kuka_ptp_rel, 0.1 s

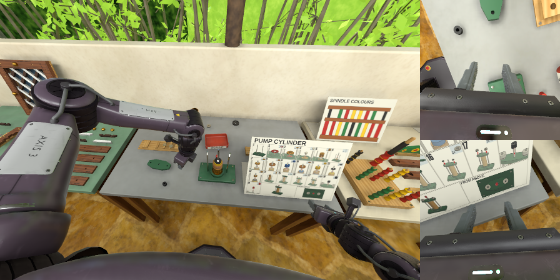R joints 62 101 -123 126 19 -34 -94, 368 -423 98, 69 -18 -71, -25 -97 0, 50. L joints 100 23 -121 95 -75 -4 51, 493 173 136, 10 27 -96, 94 -34 0, 43. Torso joints 821. Base. Camera 133 5 711, 67 7 -74, 10 -99 0

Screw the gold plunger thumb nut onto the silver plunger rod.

R: PTP_REL {A1 -0.03, A2 -0.04, A3 -0.05, A4 -0.08, A5 0.09, A6 0.06, A7 0.00}
L: PTP_REL {A1 -1.78, A2 1.35, A3 1.06, A4 -3.35, A5 0.71, A6 1.78, A7 3.41}
